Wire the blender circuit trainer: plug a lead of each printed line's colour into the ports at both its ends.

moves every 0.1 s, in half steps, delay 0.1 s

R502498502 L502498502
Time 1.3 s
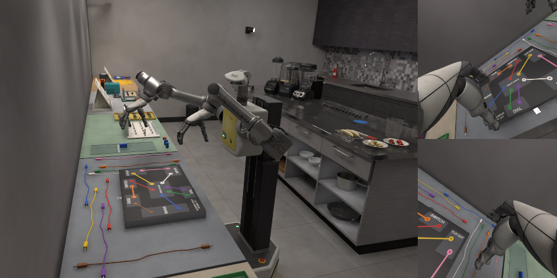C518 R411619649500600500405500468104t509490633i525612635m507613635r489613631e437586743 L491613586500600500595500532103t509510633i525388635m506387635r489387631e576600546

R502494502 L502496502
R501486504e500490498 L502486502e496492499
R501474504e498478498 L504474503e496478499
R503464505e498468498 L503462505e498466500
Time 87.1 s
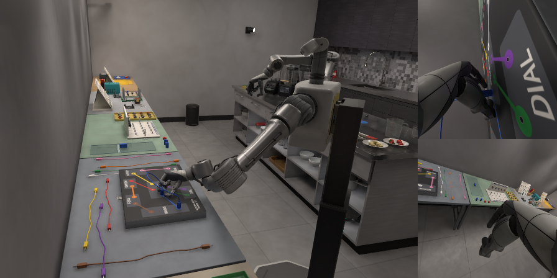C518 R580587734497600493408500538014t516529622i518572624m507547580r489543572e691531738 L457678576441560446574514435019t516474622i517424623m507452576r489457569e528620507

Lm500501503
hold
L502500498
L508490503
L520474514
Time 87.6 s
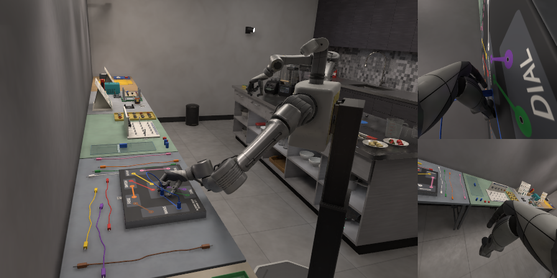C518 R580587734497600493408500538014t516529622i518572624m507547580r489543572e691531738 L457678576441560446574514435019t516474622i517425623m507453580r489456571e528620507

L530450526
L537426531
L533402530e478478508
L527384521e470464507
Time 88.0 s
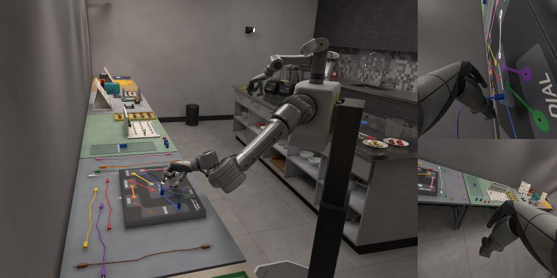C518 R580587734497600493408500538014t516529622i518572624m507547580r489543572e691531738 L463665582441561446574514434019t516474622i517425623m506453580r489456571e527619508

L518374513e469458505
L511370508500500498500e469454503
L504372511508508489500e472438487
L503380517521524473500e482414464
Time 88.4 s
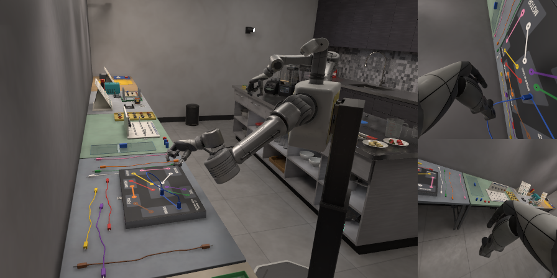C518 R580587734497600493408500538014t516529622i518572624m507547580r489543572e691531738 L466639586442562448574513434019t516474622i517425623m506453580r489456571e521611508

L506404532531534461500e492412456
L510440548533538455500e496430467
L507474562531538453500e492450486
L504498566529536450500e490464498
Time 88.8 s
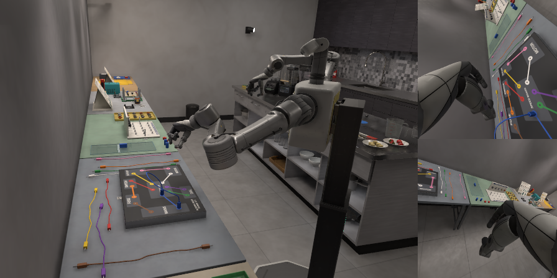C518 R580587734497600493408500538014t516529622i518572624m507547580r489543572e691531738 L468624595453585475559509420019t516474622i517425623m506453580r489456571e518594501

L501512563527536450500
L500522559523534449500
L501526553521532451500
L501528551517530450500
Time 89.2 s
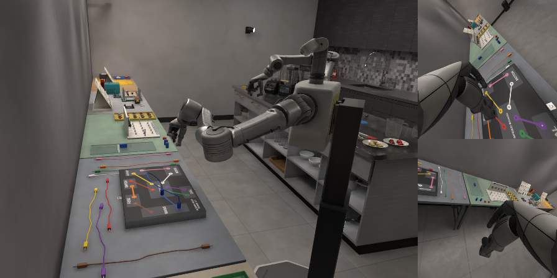C518 R580587734497600493408500538014t516529622i518572624m507547580r489543572e691531739 L469628609484599499540505408019t516474622i517425623m506453580r489456571e515588502

L499534551515530450500
L498538555511530449500
L500542559507530448500
L500546565505530448500
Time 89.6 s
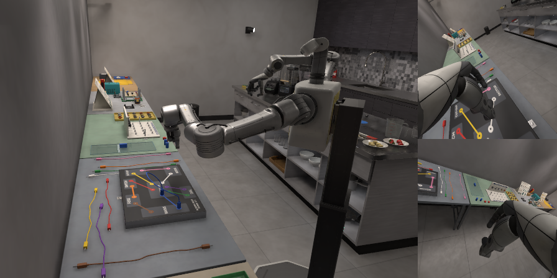C518 R580587734497600494408500538014t516529622i518572624m507547580r489543572e691531738 L471635621521597507520503402019t516474622i517425623m506453580r489456571e509589514

L503548564503528450500
L505546560500526455500
L506536548498520465500
L505524531498514477500
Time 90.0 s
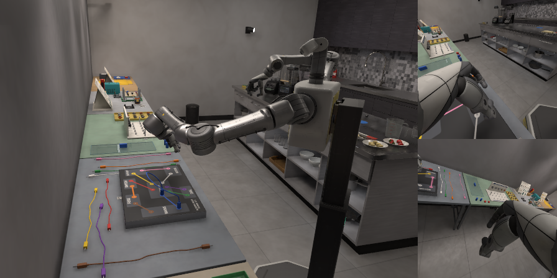C518 R579588734497600493408500538014t516529622i518572624m507547580r489543572e691531738 L472646635557582500499501400019t516474622i517425623m506453580r489456571e502598547

L503512515498508487500
L502504502
hold
hold
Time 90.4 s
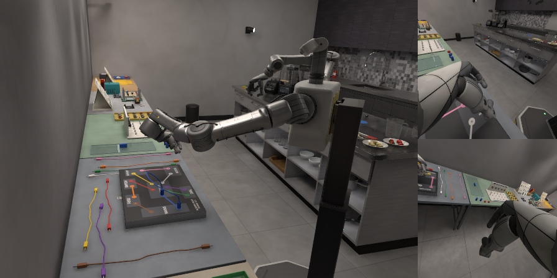C518 R580587734497600493408500538014t516529622i518572624m507547580r489543572e691531738 L473647638562579497495500400019t516474622i517425623m506453580r489456571e501599555

L501500496
hold
hold
L503500496
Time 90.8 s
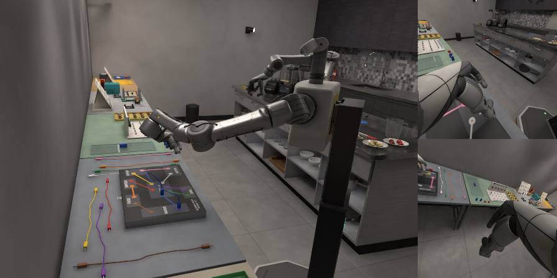C518 R580588734497600493408500538014t516529622i518572624m507547580r489543572e691531738 L473647638561579497495500400019t516474622i517425623m506453580r489456571e501599555

hold
hold
hold
hold
L500498498 B502497503
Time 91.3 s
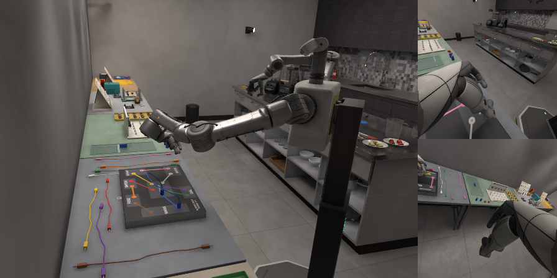C518 R580587734497600493408500538014t516529622i518572624m507547580r489543572e691531738 L473648637561579497495500400019t516474622i517425623m506453580r489456571e501599554

B506490507
B510482512
B515475517
B519469522
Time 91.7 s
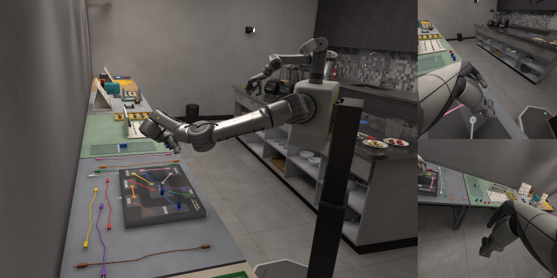C518 R577587736497600494407500537014t516529622i518572624m507547580r489543572e688531744 L472647637561579499497500400019t516474622i517425623m506453580r489456571e502599557

B523463526
B526458530
B530453534
B533448537
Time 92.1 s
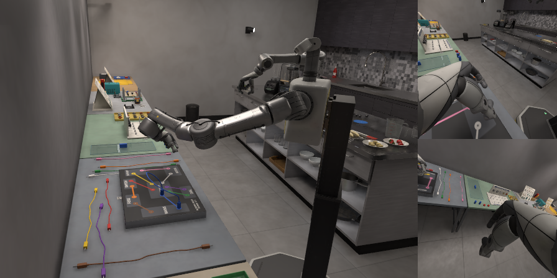C518 R565587750498600493404500530014t516529622i518572624m507547580r489543572e675531765 L468648644561579503504500400019t516474622i517425623m506453580r489456571e504599564

B535445539
B536442542
B538440543
B539439543
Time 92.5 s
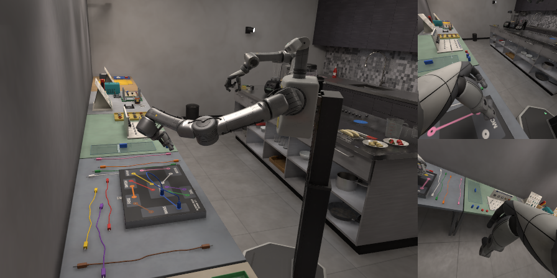C518 R545587768499600493402500518014t516529622i518572624m507547580r489543572e653531795 L461648651561579510516500401019t516474622i517425623m506453580r489456571e506599576

B540439544
B539439544
B538440543
B536443541
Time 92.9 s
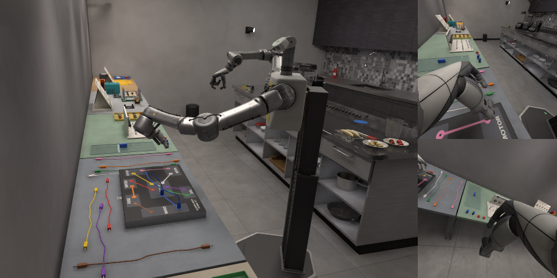C518 R521587785500600493400500505014t516529622i518572624m507547580r489543572e624531826 L452648658559579518529500404019t516474622i517425623m506453580r489456571e507599590

B534446539
B532450536
B529454533
B525459529
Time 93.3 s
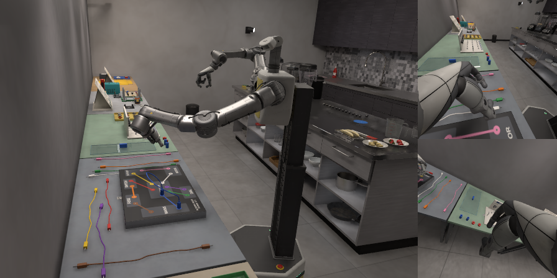C518 R497588797501600493400500494014t516529622i518572624m507547580r489543572e595531850 L444648663556579524540500408019t516474622i517425623m506453580r489456571e506599601

B521465525
B517472520
B514478516
B509485511
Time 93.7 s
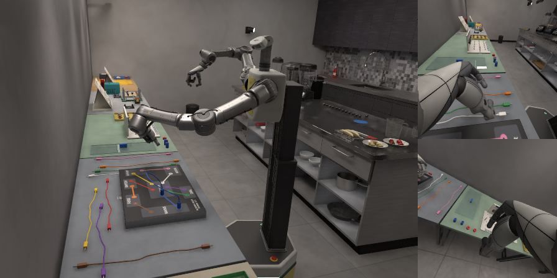C518 R481588804501600493401500486014t516529622i518572624m507547580r489543572e575531864 L438648666554579528546500411019t516474622i517425623m506453580r489456571e505599609

B505492506
hold
hold
hold
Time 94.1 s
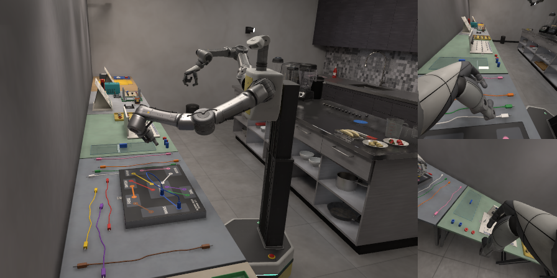C518 R476588805501600493401500484014t516529622i518572624m507547580r489543572e569531867 L436648667554579530548500412019t516474622i517425623m506453580r489456571e504599611

hold
hold
L511512508
L523528516
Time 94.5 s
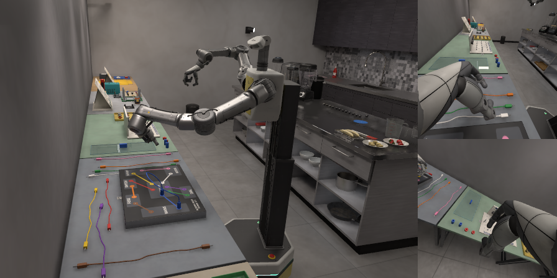C518 R477587805501600493401500484014t516529622i518572624m507547580r489543572e569531867 L436648667554579530548500412019t516474622i517425623m506453580r489456571e504599611

L538546525500502500500
L545558533
L550574538500502500500
L550586539500502500500
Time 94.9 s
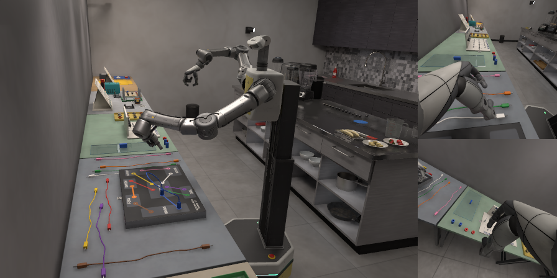C518 R477587805501600493401500484014t516529622i518572624m507547580r489543572e569531867 L443657672554579529547500412019t516474622i517425623m506453580r489456571e508605610

L543586534
L534580524502502500500e511538520
L524558512
L513538504
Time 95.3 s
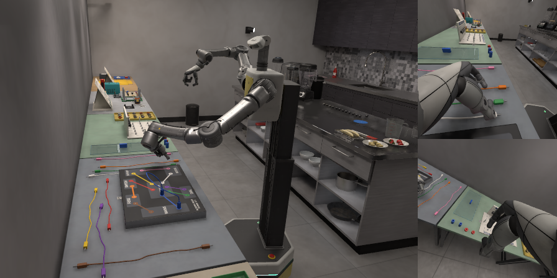C518 R476587805501600493401500484014t516529622i518572624m507547580r489543572e569531867 L452676680555578528546500411019t516474622i517425623m506453580r489456571e513616613

L508522501
L506514501
hold
hold
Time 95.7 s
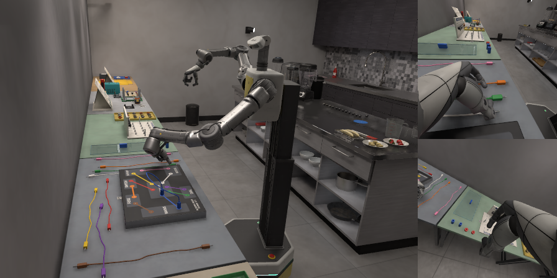C518 R477587805501600493401500484014t516529622i518572624m507547580r489543572e569531867 L453681680555579528546500411019t516474622i517425623m506453580r489456571e514618614

hold
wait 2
L502496498
hold
hold
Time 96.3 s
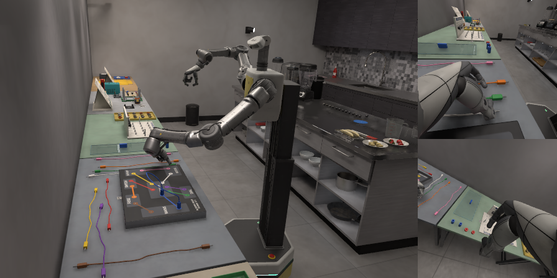C518 R476587805501600493401500484014t516529622i518572624m507547580r489543572e569531867 L453681680555579528546500411019t516474622i517425623m506453580r489456571e514618614

hold
L509500504
L519502509
L524508512
L525512511
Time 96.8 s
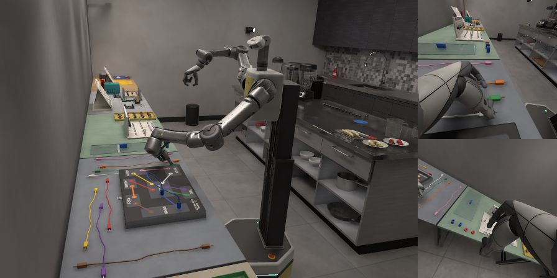C518 R476588805501600493401500484014t516529622i518572624m507547580r489543572e569531867 L455682682555579528546500411019t516474622i517425623m506453580r489456571e515619613

L519518507
L513522504
L510524502
L506520501
